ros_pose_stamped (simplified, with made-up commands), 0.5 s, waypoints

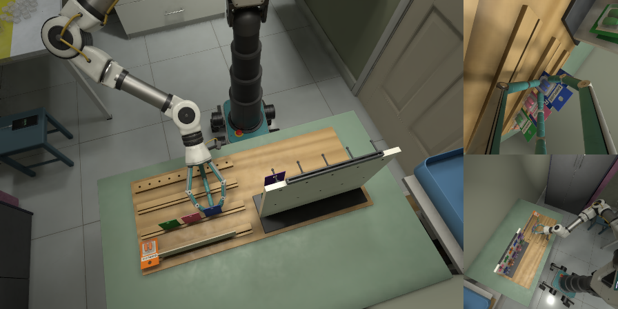R 600 -208 51, 74 11 -67, 66 9 74, 27, tips 0 -9 200, 22 12 201, -22 12 201. Base. Camera 851 -149 889, -44 3 -90, 13 99 -4
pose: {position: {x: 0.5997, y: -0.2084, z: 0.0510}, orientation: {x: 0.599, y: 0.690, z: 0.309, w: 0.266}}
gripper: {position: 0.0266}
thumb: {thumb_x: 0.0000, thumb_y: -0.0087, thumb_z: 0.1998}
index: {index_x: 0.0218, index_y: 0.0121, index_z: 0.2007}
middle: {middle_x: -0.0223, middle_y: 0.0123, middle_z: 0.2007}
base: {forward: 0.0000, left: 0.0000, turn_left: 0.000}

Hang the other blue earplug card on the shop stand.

pose: {position: {x: 0.5485, y: -0.0526, z: 0.1626}, orientation: {x: 0.587, y: 0.678, z: 0.336, w: 0.289}}
gripper: {position: 0.0116}
thumb: {thumb_x: 0.0000, thumb_y: -0.0087, thumb_z: 0.1999}
index: {index_x: 0.0188, index_y: 0.0116, index_z: 0.2003}
middle: {middle_x: -0.0193, middle_y: 0.0114, middle_z: 0.2003}
